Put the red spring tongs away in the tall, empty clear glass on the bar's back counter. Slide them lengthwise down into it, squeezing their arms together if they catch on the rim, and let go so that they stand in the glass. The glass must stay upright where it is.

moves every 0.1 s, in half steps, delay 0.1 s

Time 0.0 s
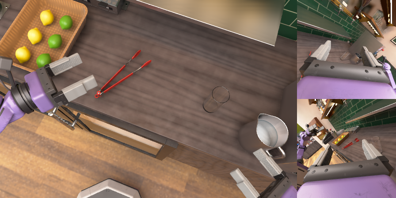C572 R566654259445507583579535550094e571684141 L467628311585507552550458424094e341644262

hold
L502514511499500508500
L504538529497498520500
L507572550494496534500
L506606564492496544500
L504630568491496548500
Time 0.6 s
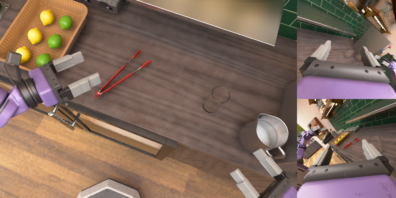C572 R566654259445507583579535550094e571684141 L467636316583519553556463425094e342642263

L501644565491498548500
L500648558491498546500
L499650553490500543500
L499652547490500543500
L500652545490500543500
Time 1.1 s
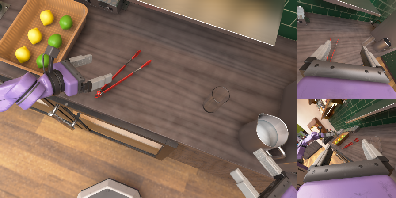C572 R566654259445507583579535550094e571684141 L468667329571549551566479428094e350639269

L502652541490502543500
L502650539488502543500
L506646536488504543500
L508638535489504541500
L511614528491502531500
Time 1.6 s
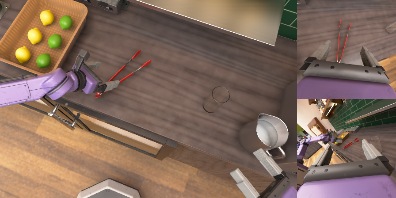C572 R566654259445507583579535550094e571684141 L469702339550574544569497427094e368638280

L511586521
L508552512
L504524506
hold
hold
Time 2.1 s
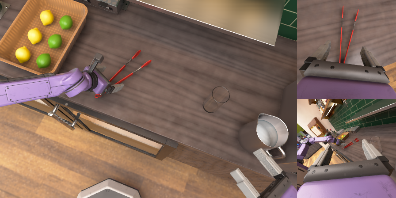C572 R566654259445507583579535550094e571684141 L470714342545579542569500427094e375641284

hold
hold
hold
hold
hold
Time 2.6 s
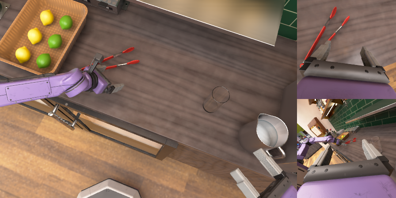C572 R566654259445507583579535550094e571684141 L470714342545579542569500427094e375641284

L482498514500508500500
L461494530499518502500
L433488552499530502500
L417484561499538502500
L414486564500542500500
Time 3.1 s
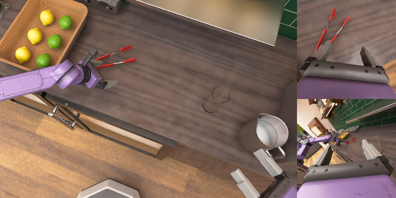C572 R566654259445507583579535550094e571684141 L464712347548579537560500420094e371643283

L427494558501544498500
L454508543501538498500
L479518526501526498500
L496516511503514499500
hold
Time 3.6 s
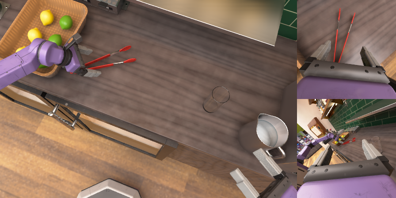C572 R566654259445507583579535550094e571684141 L452713357557579523538500407094e365652283

L500502500
hold
hold
hold
L491514518497504507500
L486528531492506514484
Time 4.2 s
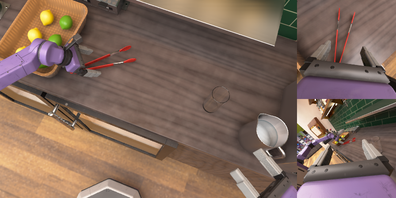C572 R566654259445507583579535550094e571684141 L452714358557579523537500407094e365654284

L494548534492506514500
L508562524495504509488
L514560514
L514546508
L508526501
